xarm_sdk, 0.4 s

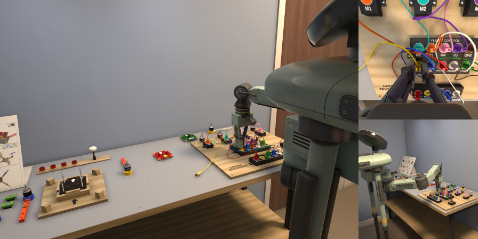R 697 -138 64, 0 1 -100, -1 -100 -1, 12. Base. Camera -170 516 539, 88 -35 -31, -39 -92 -5
arm.set_servo_cartesian([697.5, -138.0, 63.9, -179.7, -0.3, -0.5])
arm.set_gripper_position(85)
base.move(0.0, 0.0, 0.0)

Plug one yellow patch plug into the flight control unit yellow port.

arm.set_servo_cartesian([697.5, -138.0, 64.9, -179.7, -0.3, -0.4])
arm.set_gripper_position(157)
base.move(-0.1, 0.0, 0.0)
